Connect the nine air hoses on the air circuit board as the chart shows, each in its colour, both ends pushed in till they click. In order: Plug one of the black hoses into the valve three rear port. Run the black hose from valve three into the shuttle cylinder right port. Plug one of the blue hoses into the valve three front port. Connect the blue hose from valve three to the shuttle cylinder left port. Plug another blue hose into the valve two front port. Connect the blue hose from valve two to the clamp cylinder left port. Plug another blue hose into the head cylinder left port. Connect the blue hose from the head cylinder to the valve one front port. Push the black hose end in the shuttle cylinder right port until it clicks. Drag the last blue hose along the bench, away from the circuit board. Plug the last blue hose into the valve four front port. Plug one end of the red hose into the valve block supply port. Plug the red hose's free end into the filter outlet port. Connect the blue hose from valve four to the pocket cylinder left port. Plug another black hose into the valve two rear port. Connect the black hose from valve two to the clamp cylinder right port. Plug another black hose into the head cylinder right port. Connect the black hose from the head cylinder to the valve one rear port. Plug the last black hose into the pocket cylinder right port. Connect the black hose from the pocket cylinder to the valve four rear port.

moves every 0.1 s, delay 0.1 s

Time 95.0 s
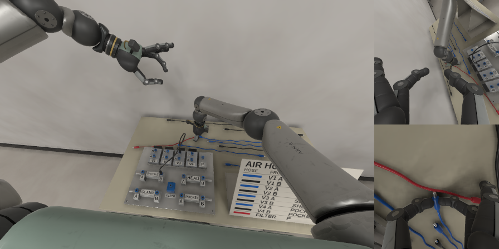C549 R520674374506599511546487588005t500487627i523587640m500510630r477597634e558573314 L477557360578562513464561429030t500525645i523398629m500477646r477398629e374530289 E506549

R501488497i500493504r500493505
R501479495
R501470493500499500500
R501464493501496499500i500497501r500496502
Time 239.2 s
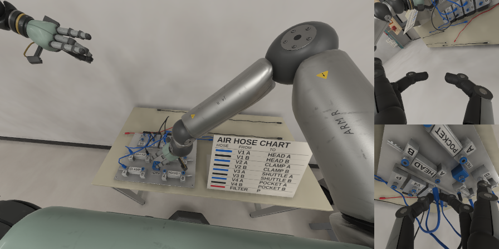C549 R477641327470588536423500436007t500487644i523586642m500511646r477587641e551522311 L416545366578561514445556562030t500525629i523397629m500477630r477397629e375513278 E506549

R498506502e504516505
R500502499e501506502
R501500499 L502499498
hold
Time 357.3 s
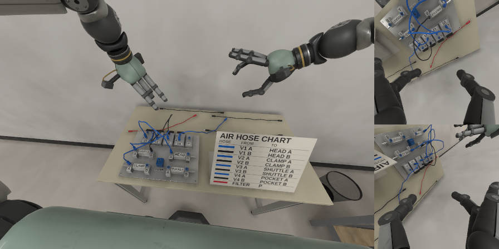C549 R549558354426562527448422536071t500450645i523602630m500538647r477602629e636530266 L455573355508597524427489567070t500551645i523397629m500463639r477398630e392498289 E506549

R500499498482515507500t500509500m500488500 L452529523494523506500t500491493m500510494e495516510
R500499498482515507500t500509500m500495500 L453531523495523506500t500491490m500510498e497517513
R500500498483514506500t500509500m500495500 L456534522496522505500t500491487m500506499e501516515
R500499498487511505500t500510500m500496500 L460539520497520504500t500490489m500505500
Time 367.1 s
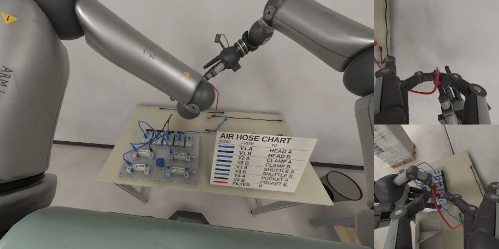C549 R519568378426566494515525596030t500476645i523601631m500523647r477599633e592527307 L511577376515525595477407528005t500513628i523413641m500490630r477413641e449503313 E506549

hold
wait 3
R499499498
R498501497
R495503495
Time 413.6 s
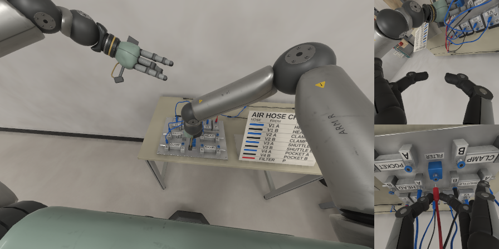C549 R507644357504588547400500509006t500486644i523587641m500510646r477578646e559530314 L476557361578561514452544575030t500525629i523398629m500477631r477398629e374526287 E506549

hold
hold
R502499499 L503499498
L504499498
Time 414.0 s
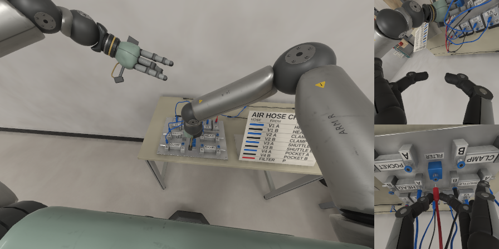C549 R507644357504588547400500509006t500486644i523587641m500510646r477578646e559530314 L476557361578561514452544575030t500525629i523398629m500477631r477398629e374526287 E506549

hold
hold
hold
R501502499501500501500
R501506499503500502500
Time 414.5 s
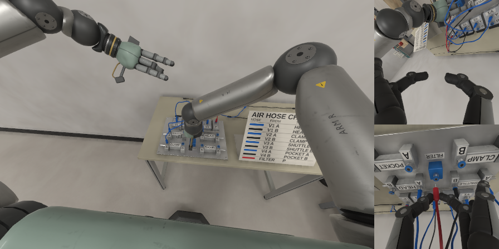C549 R507644357504588547400500509006t500486644i523587641m500510646r477578646e559530314 L476557361578561514452544575030t500525629i523398629m500477631r477398629e374526287 E506549

R501507499503500503500
R501507498503500503500
R501504498
hold
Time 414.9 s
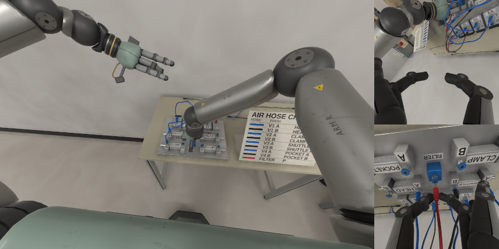C549 R507647358501587550400496509006t500486644i523587641m500510646r477578646e561533315 L476557361578561514452544575030t500525629i523398629m500477631r477398629e374526287 E506549

hold
R500500499
R500502499e502509502
R500504499e506512502
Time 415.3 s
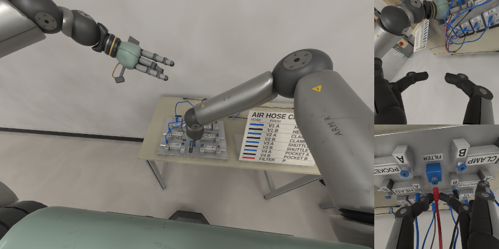C549 R507647358501586551400496508006t500486644i523587641m500510646r477578646e561533315 L476557361578561514452544575030t500525629i523398629m500477631r477398629e374526287 E506549

R501504499e505512502
R501503499
R501502499
hold
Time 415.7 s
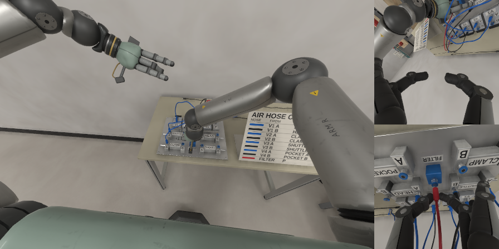C549 R507649358501586550400496509006t500486644i523587641m500510646r477578646e563537315 L476557361578561514452544575030t500525629i523398629m500477631r477398629e374526287 E506549

hold
R501500499t500509497m500482491r500500499
Rt500505499i500501499m500488495
Rt500507498i500502498m500485493
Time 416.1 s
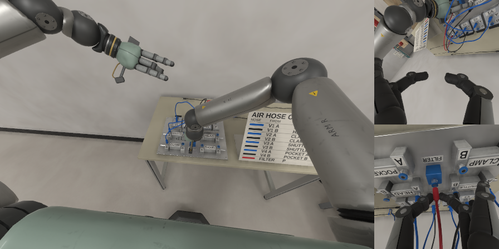C549 R507649358501586551400496509007t500486644i523587641m500510646r477578645e563538316 L476557361578561514452544575030t500525629i523398629m500477631r477398629e374526287 E506549

Rt500513495i500503498m500477488r500502499
R501500498t500519491m500471482
R502501499t500518492i500504497m500472484r500500501
R502503499t500512495i500502498m500481491r500498501
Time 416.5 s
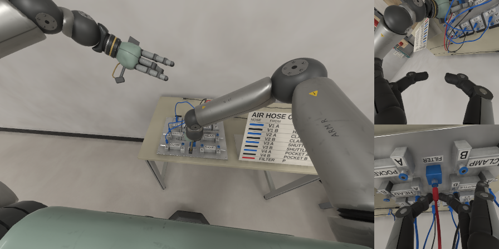C549 R507650358501586551400496509006t500486645i523586642m500509646r477579644e563538316 L476557361578561514452544575030t500525629i523398629m500477631r477398629e374526287 E506549

R502505499m500480490
R501507499t500515494i500503498m500477488
R501509499t500517492m500473484
R501510498t500520490m500470481r500501500
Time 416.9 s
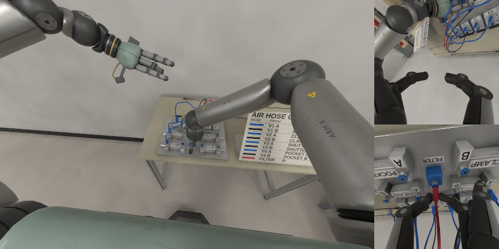C549 R507651358501586551400496509006t500486644i523584643m500509646r477577646e563539316 L476557361578561514452544575030t500525629i523398629m500477631r477398629e374526288 E506549

Rt500522488m500467479
Rt500525487m500465477
R501503497t500524487
R501500497
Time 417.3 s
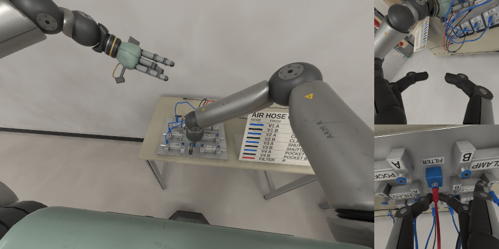C549 R507652358501586551400496509004t500487644i523585643m500509645r477578645e563540316 L476557361578561514452544575030t500525629i523398629m500477631r477398629e374526288 E506549

R501498497
R501497497
R501497497
hold
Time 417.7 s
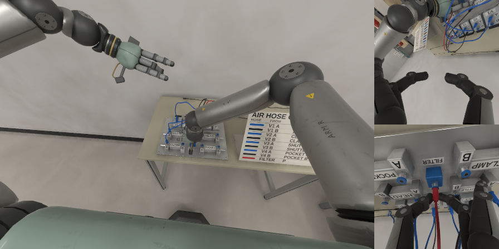C549 R507652358501586551400496509005t500486644i523585643m500509645r477578645e563540315 L476557361578561514452544575030t500525629i523398629m500477631r477398629e374526287 E506549

hold
Rt500513495i500502499m500481491
R501497498t500499500i500501500m500499500
Rm500501500
hold
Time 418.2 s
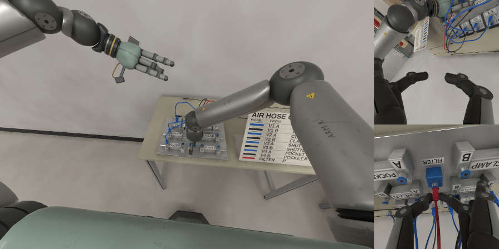C549 R507652358501586551400496509008t500485645i523585642m500510646r477578645e563540316 L476557361578561514452544575030t500525629i523398629m500477631r477398629e374526287 E506549

Rt500500499i500499500m500500499
Rt500499499i500500501m500500499r500502499
Rt500495500i500502499m500505500r500505498
Rt500492500i500511493m500508500r500514492
Rt500494501i500508494m500508501r500514492
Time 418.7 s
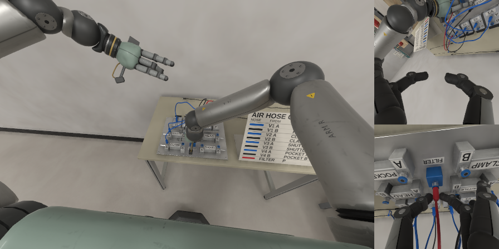C549 R507652358501586550400496509012t500483644i523586642m500513646r477579645e563539316 L476557361578561514452544575030t500525629i523398629m500477631r477398629e374526287 E506549

Rt500497501i500512491r500513492
R501498497r500512492
R501497494r500508493
R500494489
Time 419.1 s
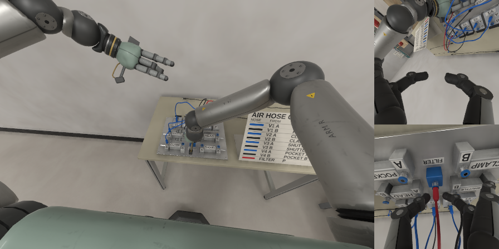C549 R507651357501586550400496509025t500478645i523596635m500520646r477596635e563539316 L476557361578561514452544575030t500525629i523398629m500477631r477398629e374526287 E506549

R500492483i500504496r500504496
R502489476r500507494
R504486469i500503497e499488498
R505484464i500503498e498484497
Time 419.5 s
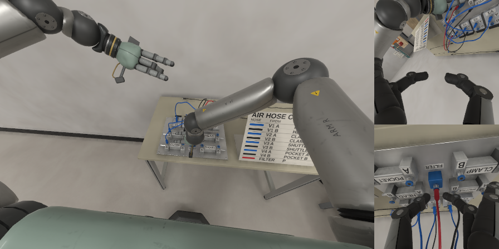C549 R507649352501586550400496509025t500478645i523599632m500520647r477597634e564537315 L476557361578561514452544575030t500525629i523398629m500477631r477398629e374526287 E506549

R507484461i500502498r500502498 L501499498
R508480463i500504496
R507474468
R505463476i500502498
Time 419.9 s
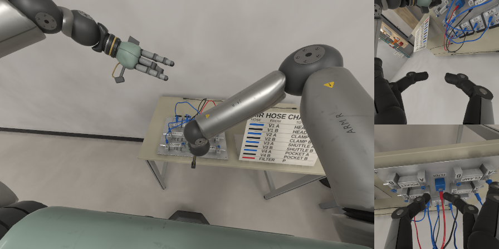C549 R510641335500586551400495508025t500478645i523600631m500520647r477603629e563530314 L476557361578561514452544575030t500525629i523398629m500477631r477398629e374526287 E506549

R503450486e507462487
R502441494e508446477
R501436498e510442470
R500435499e516451469
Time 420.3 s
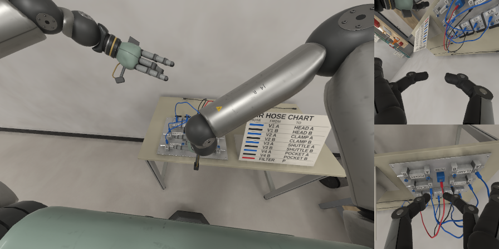C549 R511621329500586551400495508025t500478645i523602629m500520647r477603629e566513308 L476557361578561514452544575030t500525629i523398629m500477631r477398629e374526287 E506549

R500435500e521461470
R501446499
R501460500e511479479
R501476500e504484484
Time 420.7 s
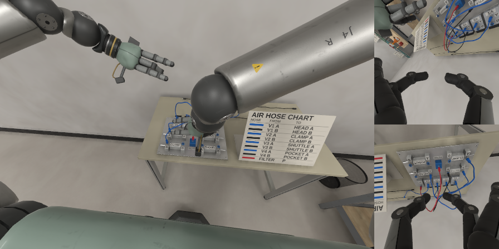C549 R511595329500586550400496508025t500478645i523602629m500520647r477603629e574495296 L476557361578561514452544575030t500525629i523398629m500477631r477398629e374526288 E506549

R500490499
hold
hold
hold
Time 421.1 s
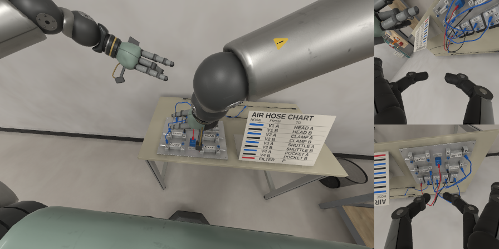C549 R511589329500586550400496508025t500478645i523602629m500520647r477603629e575491291 L476557361578561514452544575030t500525629i523398629m500477631r477398629e374526288 E506549

hold
hold
R501500499
R501500499
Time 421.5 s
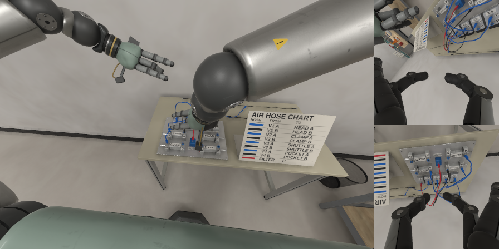C549 R511589329500586550400496508025t500478645i523602629m500520647r477603629e575491291 L476557361578561514452544575030t500525629i523398629m500477631r477398629e374526288 E506549

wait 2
B502500500
B508499500
B516497500
B525496500
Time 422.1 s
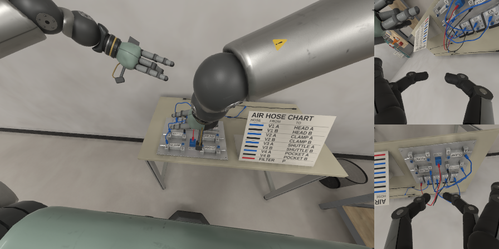C549 R511589329501586551400496508025t500478645i523602629m500520647r477603629e575491292 L476557361578561514452544576030t500525629i523398629m500477631r477398629e374526289 E506549

B533495500
B540494501
B545493501
B548492500
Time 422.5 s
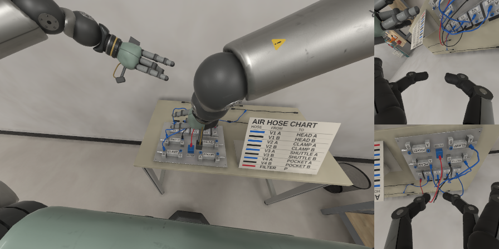C549 R511589330500586550400496508025t500478645i523602629m500520647r477603629e575491292 L476557362578561514452544575030t500525629i523398629m500477631r477398629e374526289 E506549

B552491500
B554491501
B554492501
B551492500
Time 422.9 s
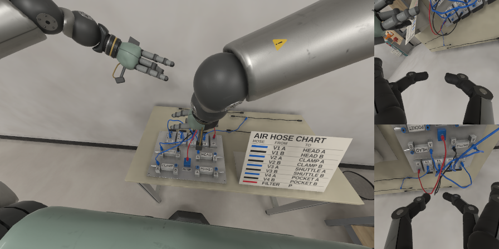C549 R511589329500586550400496508025t500478645i523602629m500520647r477603629e575491292 L476557361578561514452544576030t500525629i523398629m500477631r477398629e374526288 E506549

B549492500
B545493500
B540494500
B532495500
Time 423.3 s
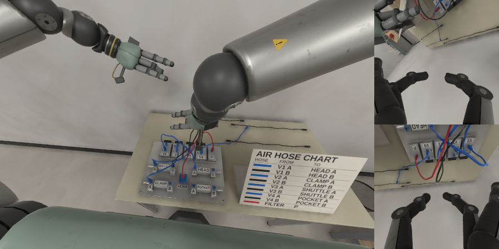C549 R511589328500587550400496508025t500478645i523602629m500520647r477603629e575491290 L476558361578561514452544575030t500525629i523398629m500477631r477398629e374526287 E506549

B525496501
R501499497 B517497501
B508499500
hold
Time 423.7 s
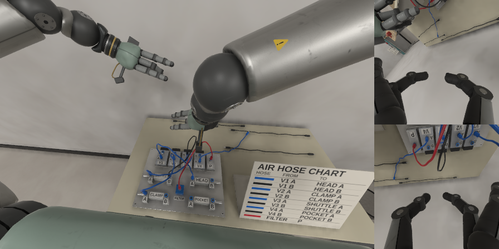C549 R511589328500587550400496508025t500478645i523602629m500520647r477603629e574491290 L476558360578561514452544575030t500525629i523398629m500477631r477398629e373526286 E506549

hold
hold
hold
hold
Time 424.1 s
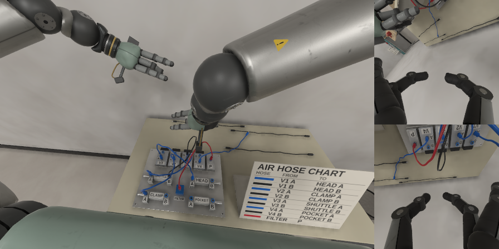C549 R511589329501586551400496508025t500478645i523602629m500520647r477603629e575491292 L476557361578561514452544576030t500525629i523398629m500477631r477398629e374526288 E506549

hold
hold
hold
hold
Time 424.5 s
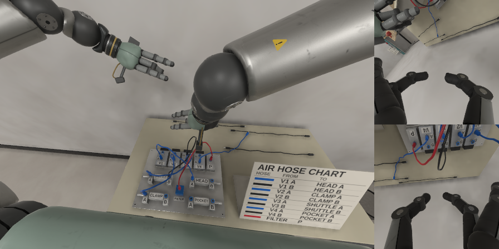C549 R511589329500587550400496508025t500478645i523602629m500520647r477603629e575491291 L476558361578561514452544575030t500525629i523398629m500477631r477398629e374526287 E506549

Rt500496501m500504501 L501499498
Rt500482505m500519505
Rt500464505m500538504
Rt500455500m500543500
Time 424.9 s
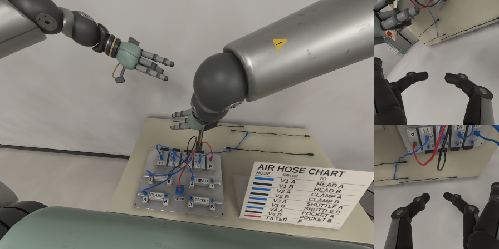C549 R511589329501586550400496508033t500474647i523602629m500525648r477603629e575491291 L476557361578561514452544575030t500525629i523398629m500477631r477398629e374526288 E506549

Rt500460496m500537495
Rm500522495
Rt500485496
Rt500493497
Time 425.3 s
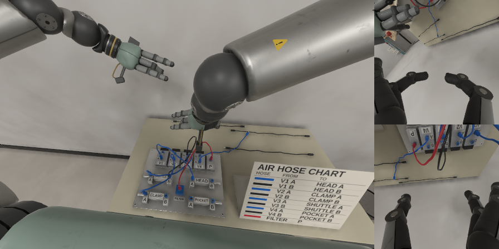C549 R511589329500586550400496508121t500431647i523602629m500570648r477603629e575491291 L476558361578561514452544575030t500525629i523398629m500477631r477398629e374526288 E506549

hold
Rt500499499 Lt500503504m500497503
Lt500515513m500484512
Lt500534518m500465517
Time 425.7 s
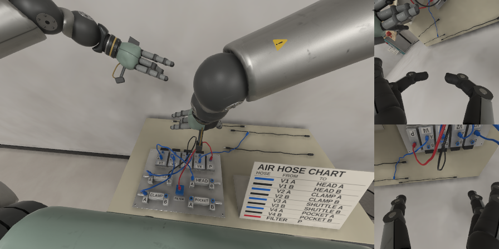C549 R511589329500586550400496508126t500425645i523602629m500573647r477603629e575491291 L476558361578561514452544575031t500525629i523398629m500476631r477398629e374526288 E506549

Lt500545513m500456512
Lt500538505m500468505
Lm500480499
Lt500511498
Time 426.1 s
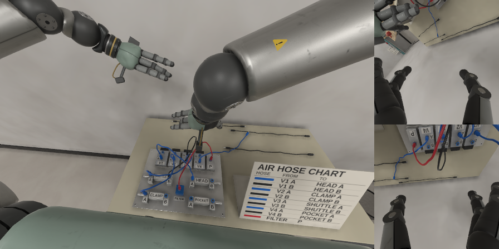C549 R511589329500586550400496508126t500424645i523602629m500573647r477603629e575491291 L476558361578561514452544575113t500565647i523398629m500435648r477398629e374526288 E506549

hold
Rt500501500 Lt500501500m500501500
R505500501500498499500t500504500m500496500 L501499499498499500500t500496500m500505500
R510500503499495498500t500508500m500493500 L501499499496497499500t500492500m500508500
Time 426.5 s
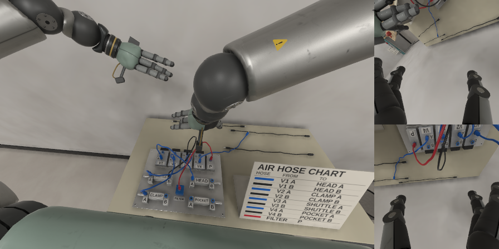C549 R511589329500586550400496508126t500425645i523602629m500573647r477603629e575491291 L476558361578561514451545575126t500575645i523398629m500427647r477398629e374526288 E506549

R518501508497489495500t500510500m500490500 L502499498491493499500t500490500m500510500
R527502513496483492500t500511500m500490500 L502499498486489498500t500490499m500510500
R534503516496478491500t500509500m500489500 L501499498483486497500t500491499m500511500
R538504518495475490500t500508499m500490499 L500500498480484497500t500493499m500511499
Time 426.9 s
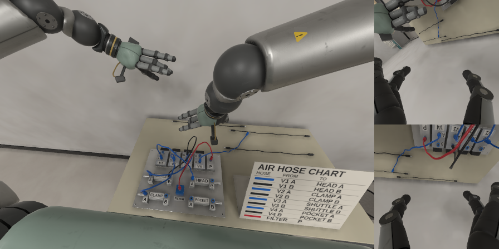C549 R520590334499588547401505488108t500436645i523602629m500562647r477603629e584494291 L476557361578561514444557561107t500564646i523398629m500439647r477398629e374527288 E506549

R539506519495474489500t500506499m500490499e535512491 L500499497479484497500t500494500m500511500
R538508519496474489500t500506500m500489500 L500499498480484496500t500494500m500511500
R538512519496473489500t500506500m500489499 L499499498479484496500t500493500m500511500
R538516519496473489500t500508500m500488494 L500499498479484497500t500492500m500512500
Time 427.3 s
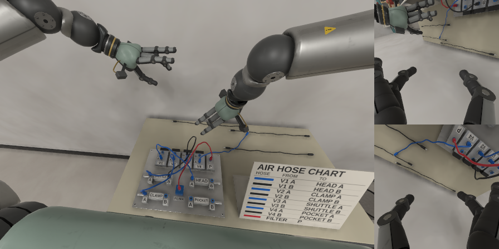C549 R536593343497592540415519451089t500443645i523602629m500549646r477603629e600499287 L475558361578561514437574525088t500557645i523398629m500452647r477398629e373529288 E506549

R538518520497474489500t500509500m500488489 L501499498480484497500t500491500m500512500
R539521520497474488500t500509499m500489486e512512500 L500499498480483496500t500491500m500512500e500500500
R538521519497474489500t500509496m500490489e509513502 L500498498480484496500t500491500m500512500
R537520518497473489500t500509493m500490494e512520505 L499498497479484496500t500491500m500512500
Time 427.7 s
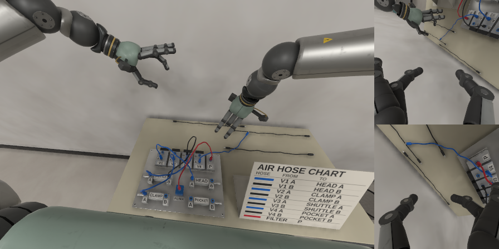C549 R553602352499594534444528422064t500452645i523602629m500534635r477603629e608505286 L475557360578562514440579486065t500548645i523398629m500466647r477398629e373529288 E506549

R536521518497474489500t500509491m500490498e513527508 L500500497479484497500t500491500m500506500
R535521518496475489500t500509488m500493499e508524509 L500500498480483497500t500491500m500505500
R535521518496475489500t500509489m500495499e504523510 L500499499481484496500t500490500m500504500
R535522518496474489500t500509493m500495500e503523510 L499499498482486496500t500489500
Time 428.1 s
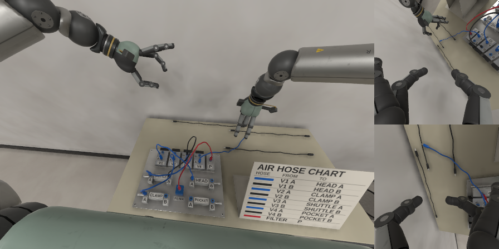C549 R568612361502596528482528406042t500464634i523602629m500524631r477603629e613515288 L475557360577562514452571449047t500539645i523398629m500474647r477398629e373530288 E506549

R535525518495474489500t500508497e501525512 L500499498486489497500t500488500m500502500
R535527518495474489500t500507499e496523514 L500499498490492499500t500496499i500500501m500507499
R533529518494475489500t500506500e492523516 L500499498495496500500t500498499i500499500m500501500
R533531517494474489500t500506500e489524518 Lt500497499m500499500
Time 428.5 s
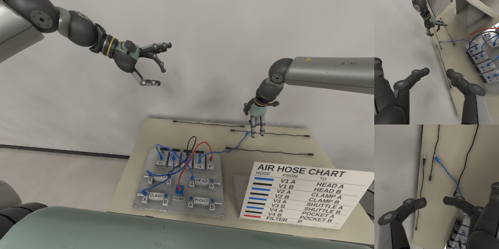C549 R584623369508597523524520405029t500473628i523602629m500520631r477603629e614524292 L475557360577562514464561429033t500529645i523397629m500479646r477398629e373531288 E506549

R531533517494475490500e488526518 Lm500501499
R532534517493475490500t500504500e485532520 Lt500490498i500503503m500513496r500502502
R529534515493477491500t500500499m500497499r500499501e481529520 Lt500499500i500501500m500499500r500500499
R526536514493479492500t500499500m500499500r500499500e479532519 Lt500499500m500495501
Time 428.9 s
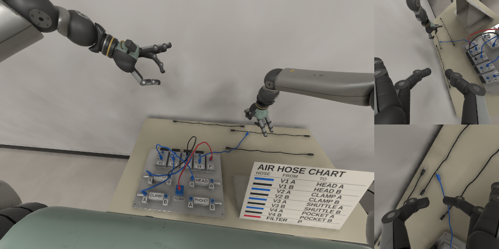C549 R598638377516597516559504419024t500478629i523602629m500519631r477603629e609536299 L475557360577562514464561429023t500525644i523398630m500484645r477398630e373531288 E506549

R518534510496485494500t500501500r500499500e482531515 Lt500501501i500499498m500492502
R511534505497490496500m500501500r500501499e485529512 Lt500500501r500496496
R505525502t500502500 Li500499500r500496496
R501516499r500501500 Li500499500r500496496
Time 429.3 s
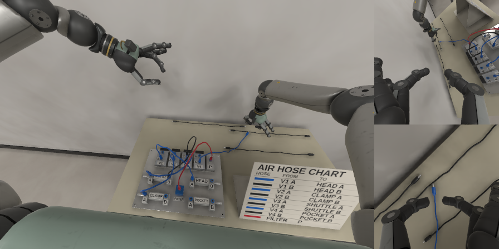C549 R605653381520597513574493433023t500478629i523602629m500518631r477602629e602548305 L475557360577562514464561429030t500525645i523398629m500478646r477401632e373531288 E506549

R500507498501500499500
R500503498
R500500499
Lr500496496
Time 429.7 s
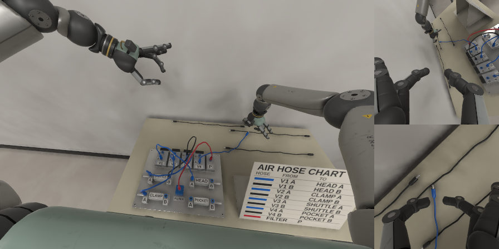C549 R605657381521597513574493433023t500479629i523602629m500519630r477603629e601551306 L475557360577562514464561429030t500525645i523399630m500478646r477402633e373531288 E506549

Li500498498
hold
hold
R499498499 Lr500496496
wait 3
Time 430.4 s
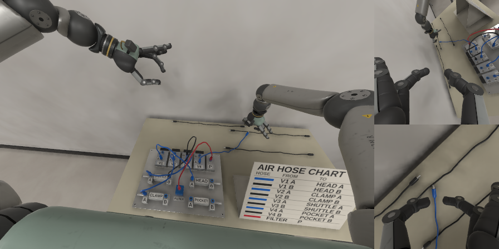C549 R605657381521597513574493433023t500479629i523602629m500519630r477603629e601551306 L475557360577562514464561429030t500525645i523399631m500478646r477402633e373531288 E506549

R500504499500497500500 Lr500494494
R499510499500494500500
R499518499500490500500e499517500
R499524499500487500500 Lr500496496
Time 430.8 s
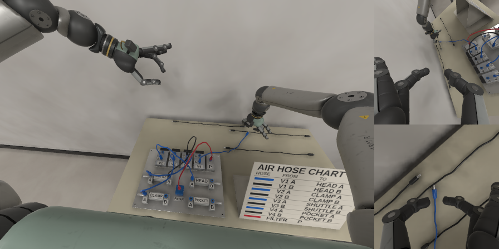C549 R604660381520597514578493438023t500479629i523602629m500519630r477603629e601552306 L475557360577562514464561429030t500525645i523399631m500478646r477401632e373531288 E506549

R499525498500489501500 L501499499
R499520499501492500500
R499516499501496500500
R499514498
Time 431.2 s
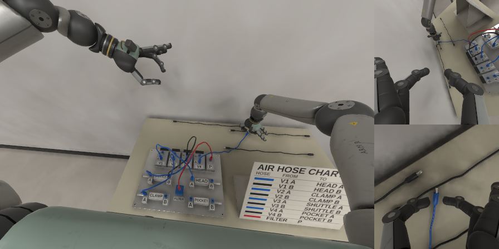C549 R604670381518597517586493450022t500479629i523602629m500519630r477603629e601559306 L475557360577562514464561429030t500525645i523399631m500478646r477401633e373531288 E506549

R500510499 Lr500496496
R501507499500500500500t500502500m500498500
Rt500505500m500495500
R500500498
